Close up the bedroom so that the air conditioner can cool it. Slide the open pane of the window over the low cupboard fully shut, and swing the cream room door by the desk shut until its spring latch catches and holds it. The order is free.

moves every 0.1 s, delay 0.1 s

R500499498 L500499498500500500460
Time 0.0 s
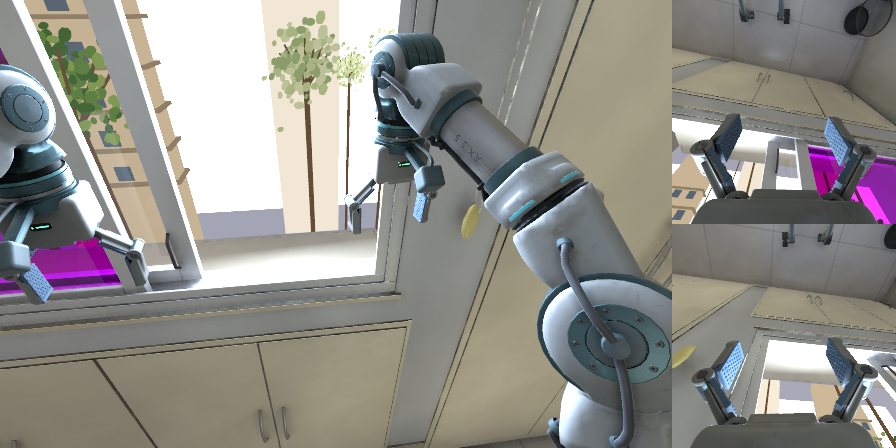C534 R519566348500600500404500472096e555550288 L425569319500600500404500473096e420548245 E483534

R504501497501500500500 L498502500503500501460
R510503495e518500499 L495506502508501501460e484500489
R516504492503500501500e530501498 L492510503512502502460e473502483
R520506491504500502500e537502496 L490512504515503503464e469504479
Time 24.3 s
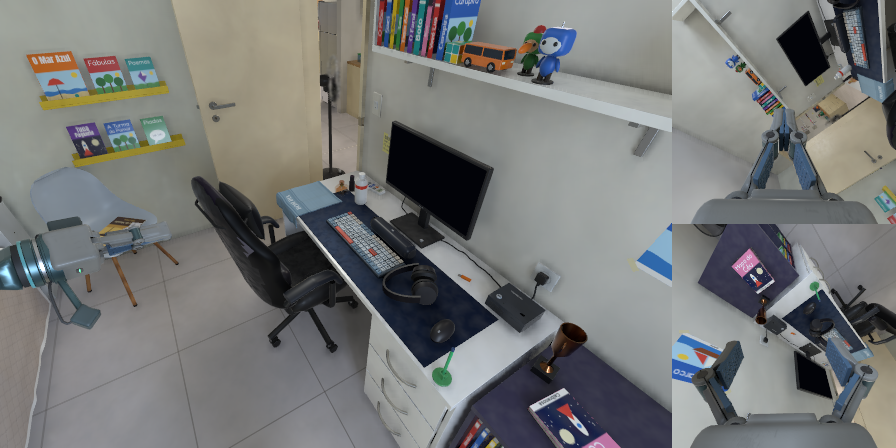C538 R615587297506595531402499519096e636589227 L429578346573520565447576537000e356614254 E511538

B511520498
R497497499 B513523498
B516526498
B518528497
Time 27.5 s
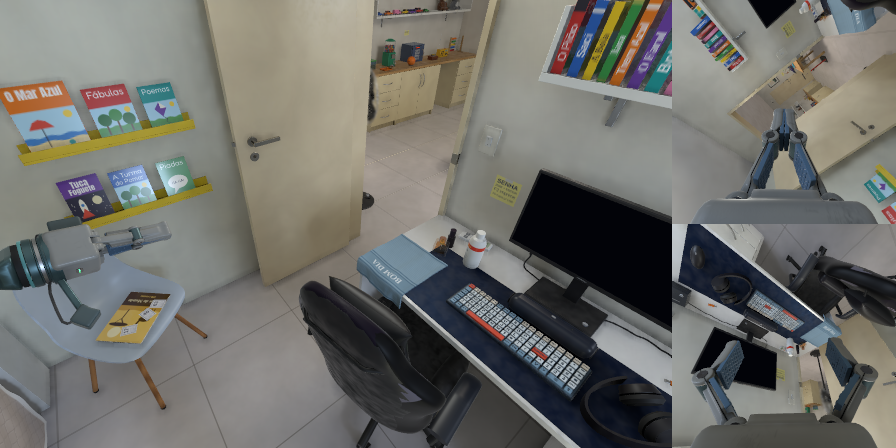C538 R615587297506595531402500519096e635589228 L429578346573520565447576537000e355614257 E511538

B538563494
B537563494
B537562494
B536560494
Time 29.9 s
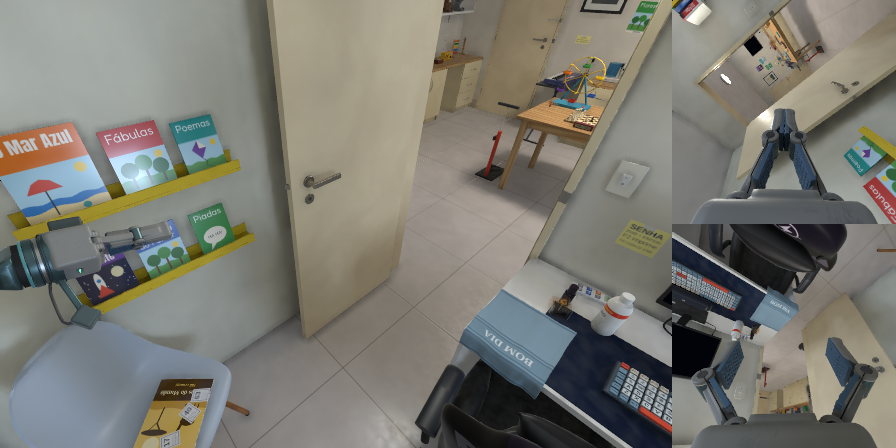C538 R616587296506595531402500519096e638589226 L430578346573520565447577537000e358614254 E511538

B506510499
B504507499
B502504500
B502502500
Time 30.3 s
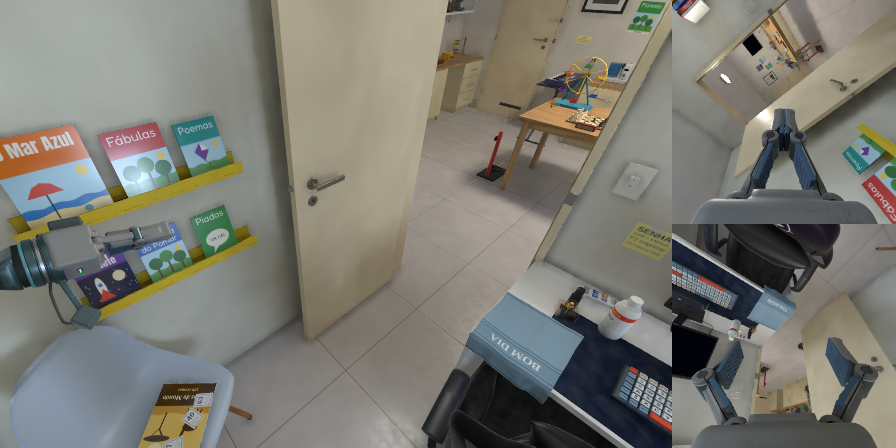C538 R616587296506595531402500519096e639589225 L430578346573520565447577537000e359614254 E511538

B506502499
B514504497
B522507495
B530510494
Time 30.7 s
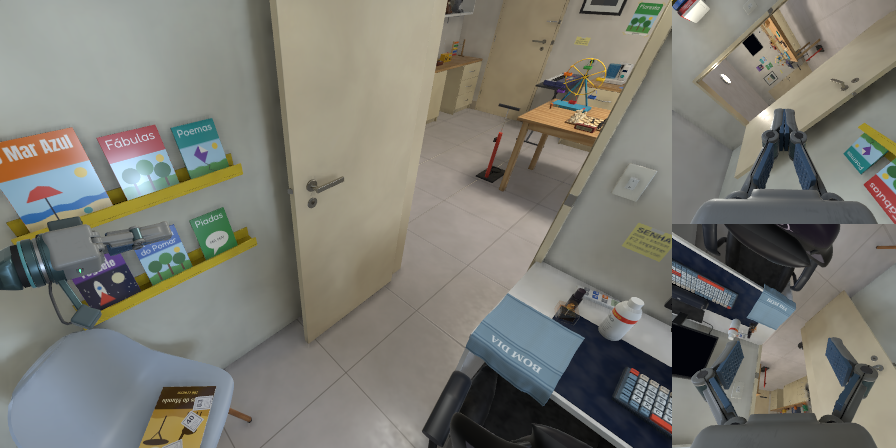C537 R615587297506595532402500519096e637589229 L429577347573519565447576537000e357614258 E511538

B536512493
B543513491
B549515490
B555517489
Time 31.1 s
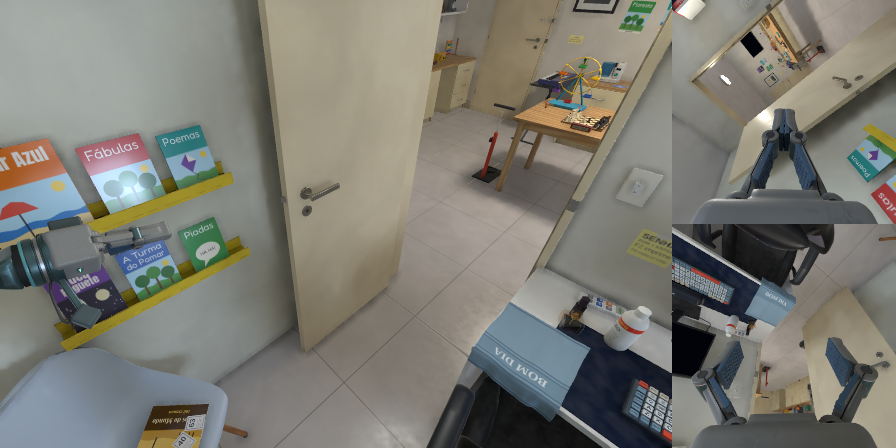C537 R615587297506595531402500519096e637589227 L429578347573519565447576537000e358614255 E511538

B559518488
B563519487
B565520486
B567520486
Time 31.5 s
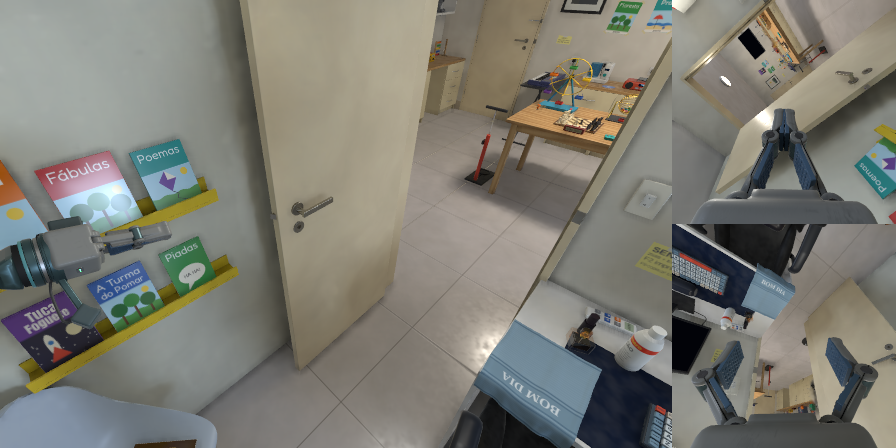C538 R615587297506595531402500519096e637589229 L429578346573520565447576537000e357614259 E511538

B568520486
B568521486
B566521486
B564520487
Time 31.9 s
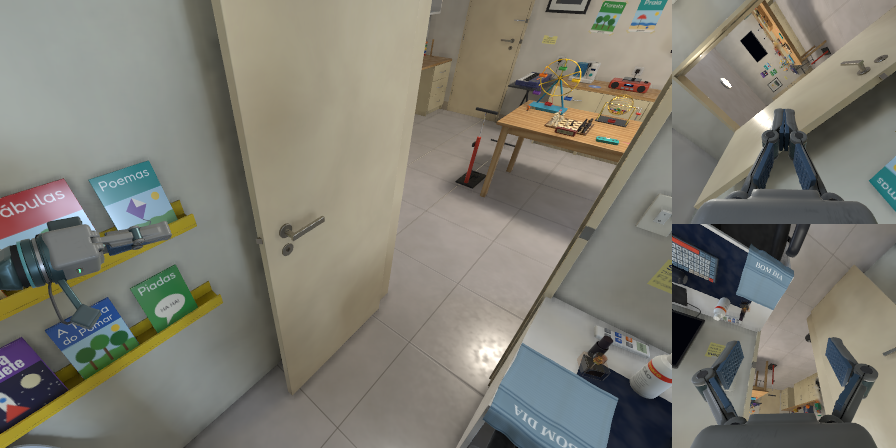C538 R615587297506595531402500519096e637589229 L429578346573520565447577537000e358614258 E511538

B562519488
B557517488
B553516489
B548515490
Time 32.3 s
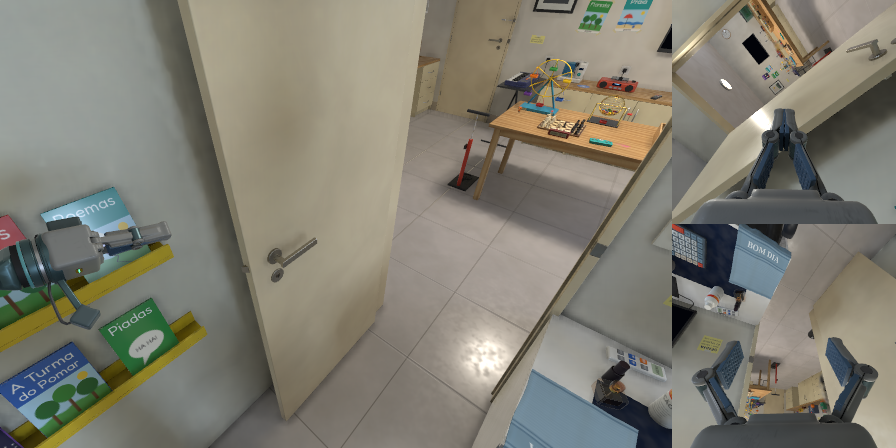C538 R615587296506595531402500519096e638589227 L430578346573520565447577537000e358614256 E511538

B542513491
B534511493
B527509495
B520506496
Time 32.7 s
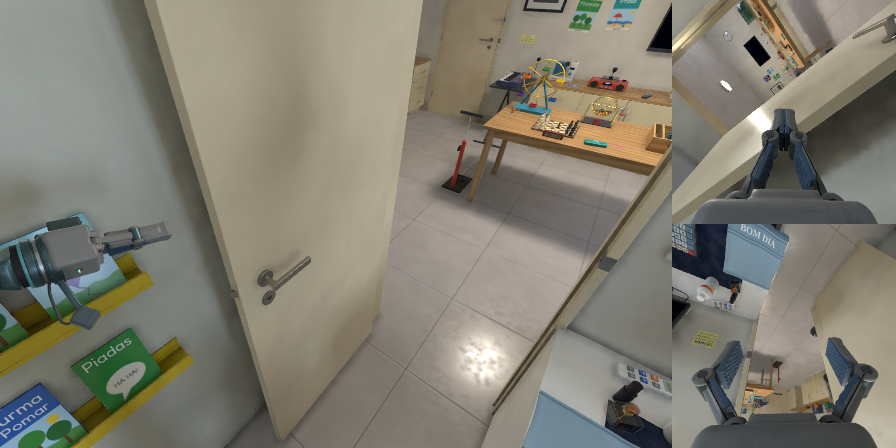C538 R615587296506595531402500519096e639589224 L430578346573520565447577537000e358614252 E511538

B512503497
hold
hold
hold
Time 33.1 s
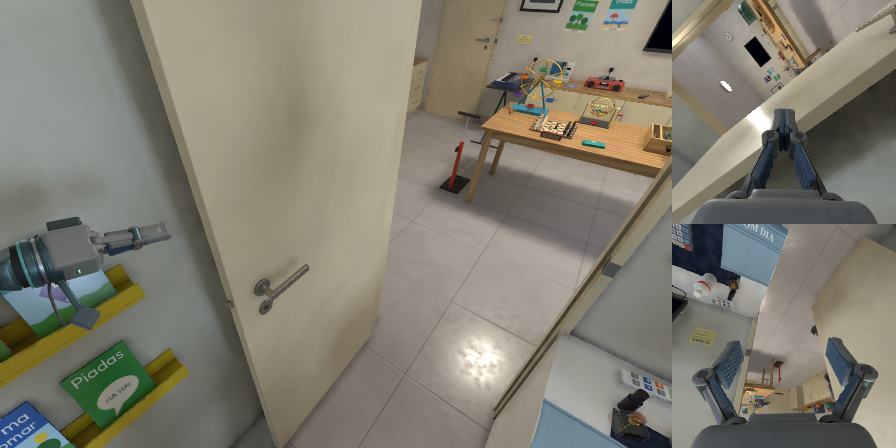C538 R616587296506595531402500519096e639589225 L430578346573520565447577537000e359614253 E511538

hold
hold
hold
hold
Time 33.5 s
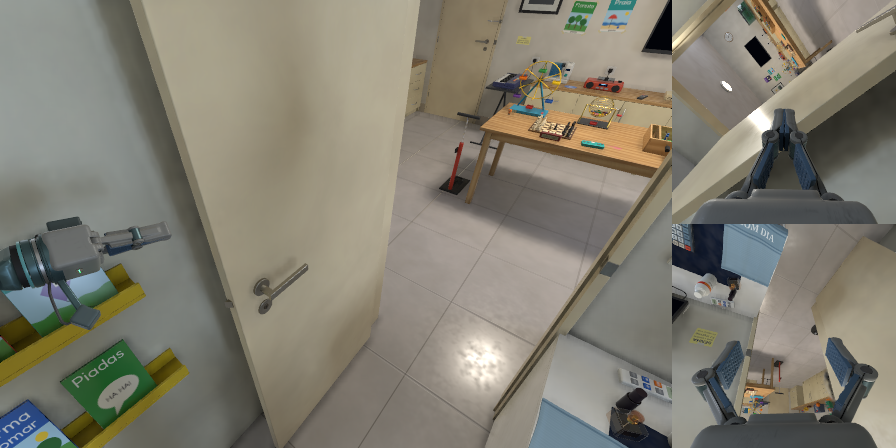C538 R615587297506595531402500519096e638589226 L429578346573520565447576537000e358614254 E511538

hold
hold
hold
L491498513500499500500
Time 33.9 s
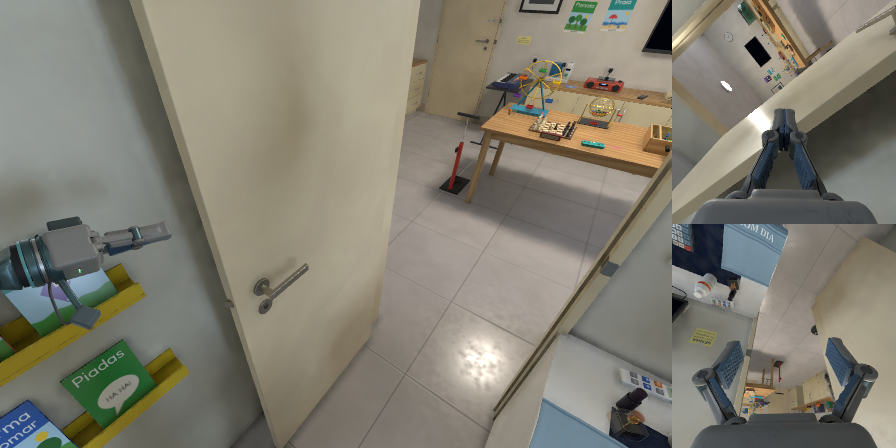C538 R615587297506595531402500519096e638589226 L429578346573520565447576537000e358614254 E511538

L481497528500498500500
L474497539500497500500
L471497544500496500500
L473497545500496500500
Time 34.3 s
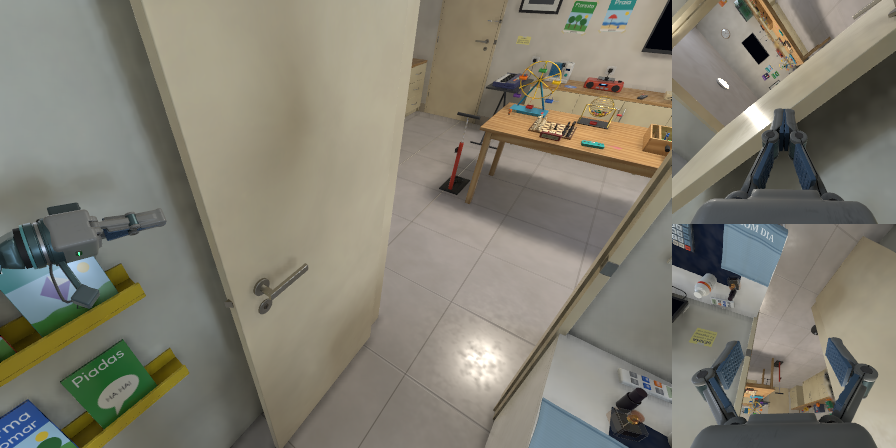C538 R615587297506595531402500519096e638589226 L421577359571520567446577535000e360615264 E511538

L478496545500496500500
L497497544
L516497542
L527497538
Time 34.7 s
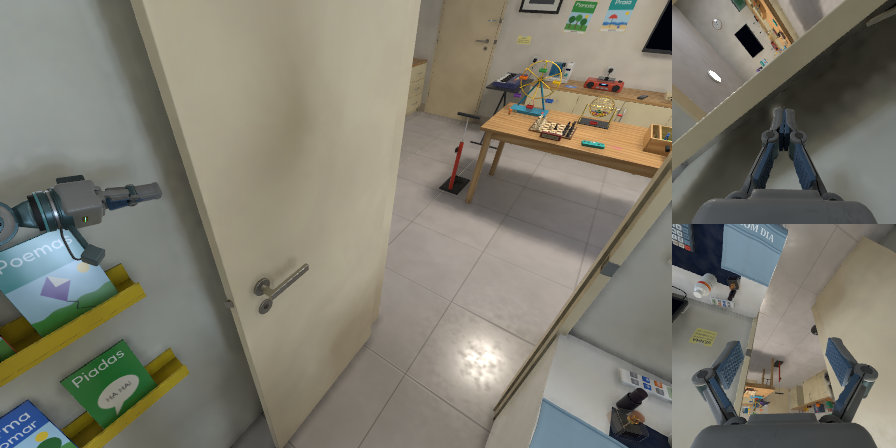C538 R615587297506595531402500519096e638589226 L418577382569520569445577533000e367615282 E511538

L529497532e519497533
L528497526e517496527
L527497519e515497522
L526498507
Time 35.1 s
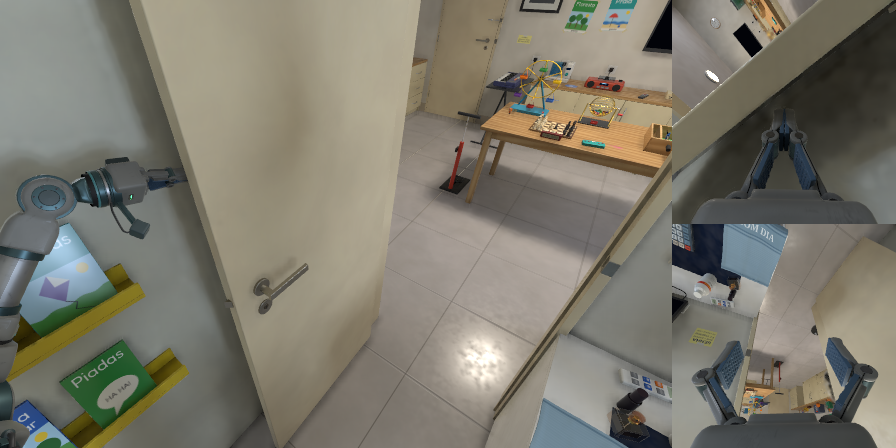C538 R615587296506595531402500519096e638589225 L428577393569520569445577533000e374614294 E511538

L525498495
L524498487
L527499483
L535501478500500500500
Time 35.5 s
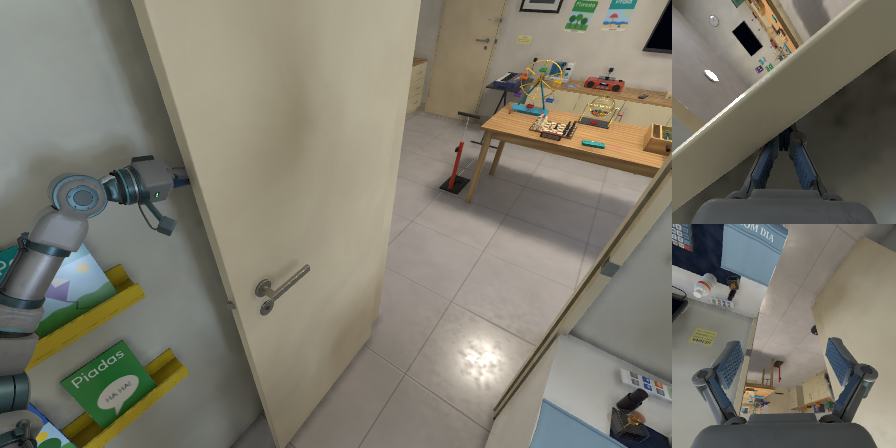C538 R615587296506595531402500519096e639589225 L438577391568520570445577532000e374614294 E511538

L541502473500499500500
L547503469
L549502469e503494503
L551503471500500500500
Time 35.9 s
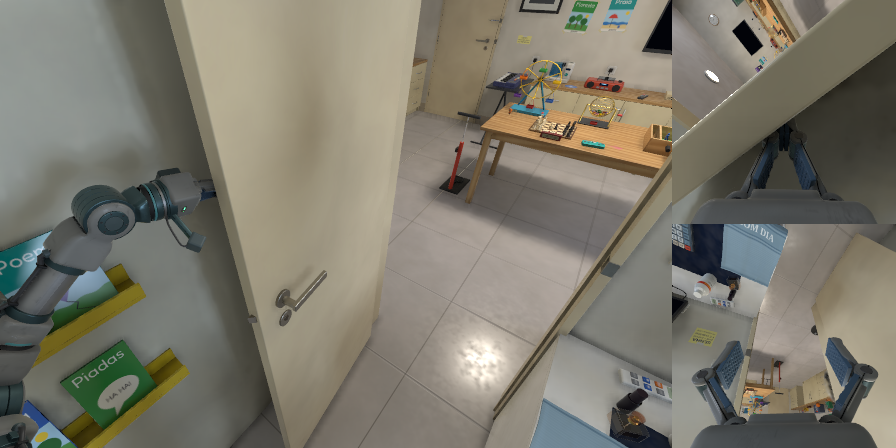C538 R615587296506595531402500519096e638589225 L455578380567520571444577531000e374613294 E511538

L551502473
L551503475
L551503477500500500500
L551503479
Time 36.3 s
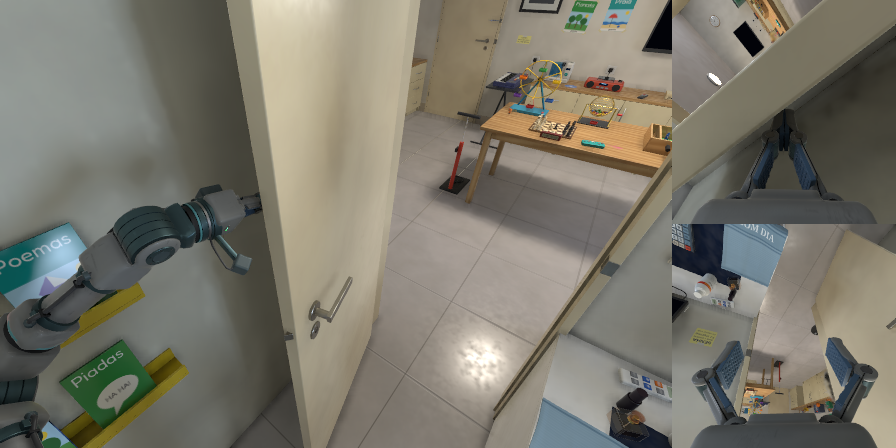C538 R615587296506595531402500519096e638589226 L476580370566520572444577531000e380611302 E511538

L552503481500500500500
L553503483e536491530
L554504483500500500500e539490529
L554504486500499500500e544492529
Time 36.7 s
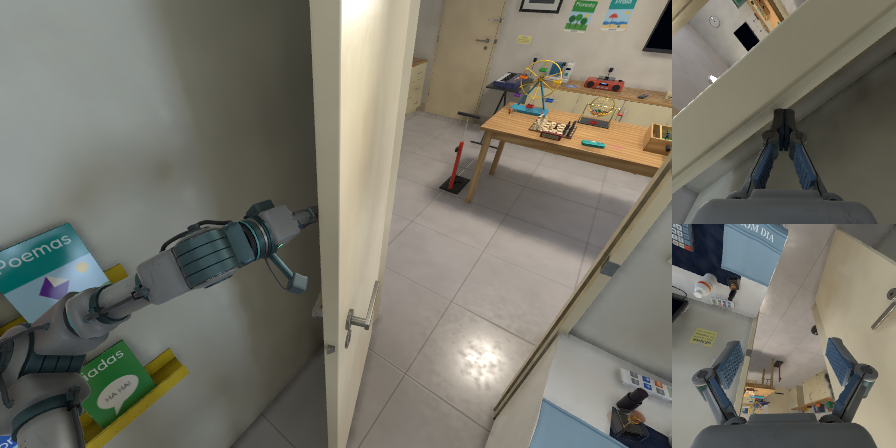C538 R615587296506595531402500519096e638589225 L499582362566520573443577530000e395607314 E511538

L554504488e548493527
L554503491e549492523
L553503493500500500500e552494520
L552503499e552495516
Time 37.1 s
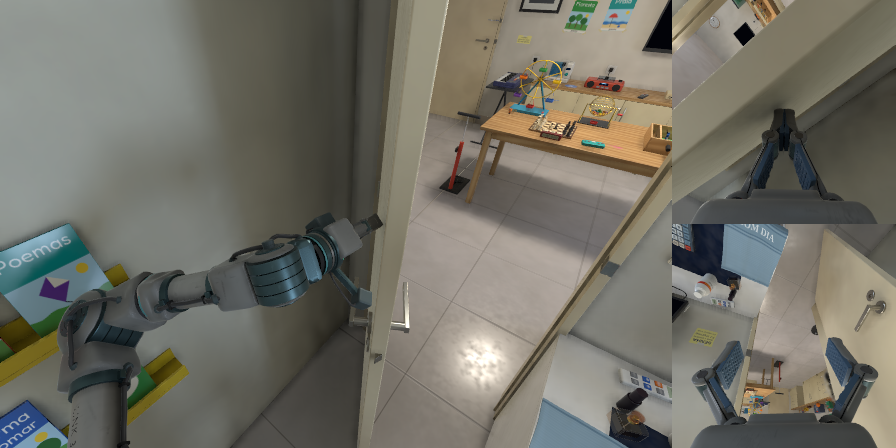C538 R615587296506595531402500519096e637589225 L522585358565520574443576529000e416604325 E511538

L552503505500499500500e552498513
L552503509e552498509
L551504512e550498505
L549503515500499499500e549499502
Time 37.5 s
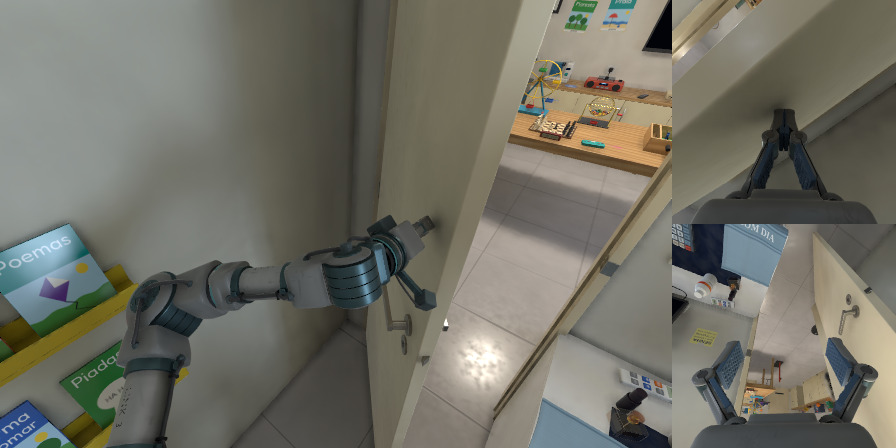C538 R615587296506595531402500519096e637589226 L546586360564520574442576528000e438602328 E511538

L548503518e549503500
L548503520e549503497
L547504521501499500500e549501493
L546504523e549499489
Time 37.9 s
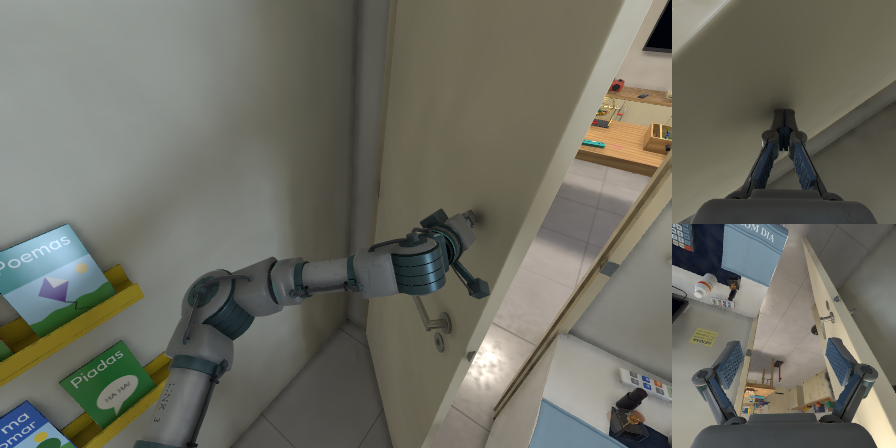C538 R615587296506595531402500519096e637589226 L568589368563521575442577527000e459602327 E511538

L544504525
L540503525500499499500
L531502522
L506500508500497500500
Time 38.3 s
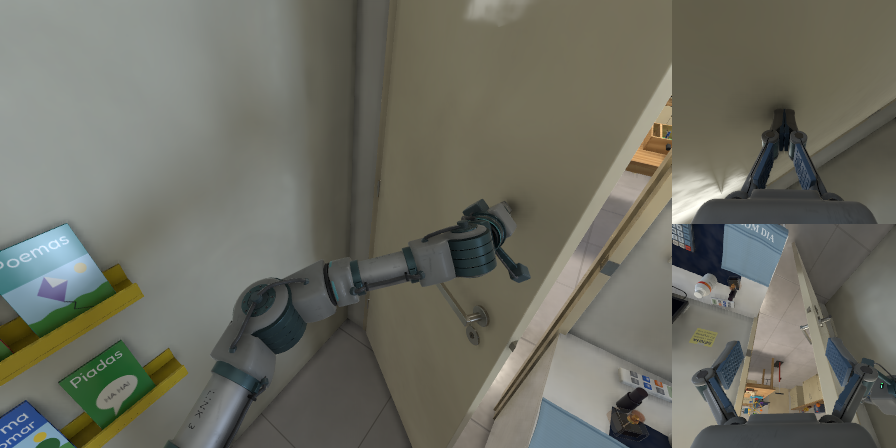C538 R614587296506595531402500519096e636589226 L587591378561521576441577526000e479602320 E511538

L478497494499495500500
L457495485498494500500e468497513
L447496481498494501500e461496514
L444496479498493501500e462495511
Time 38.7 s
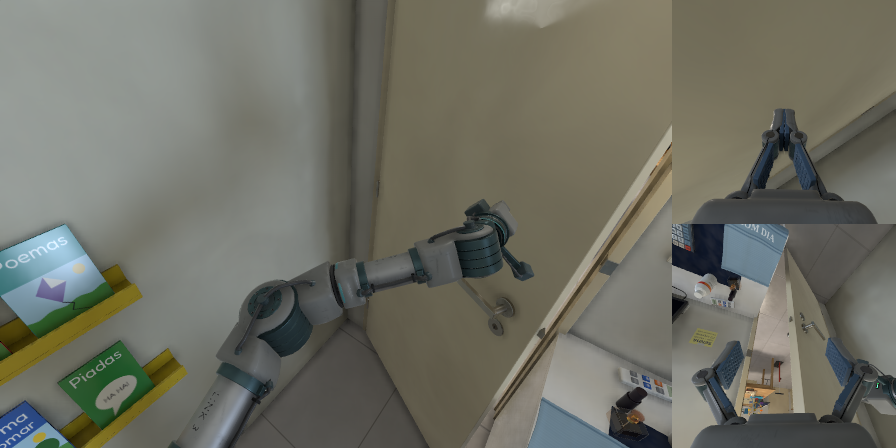C538 R613587296506595531402500519096e635588226 L575591374555522580439576520000e467601324 E511538

L446496478497493501500
L447496478497493502500
L448496478497493502500
L448497478496493502500e468494502
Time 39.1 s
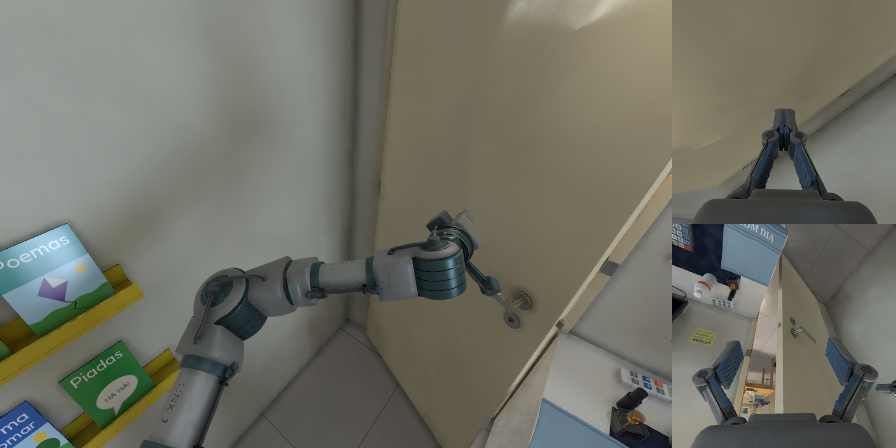C538 R614587296506595531402500519096e636589226 L556590366548525584436576513000e451600327 E511538

L447497477496493501500e468492500
L446497477497492501500e469493499
L446497478497492502500e470495498
L447496478497493502500e471494496
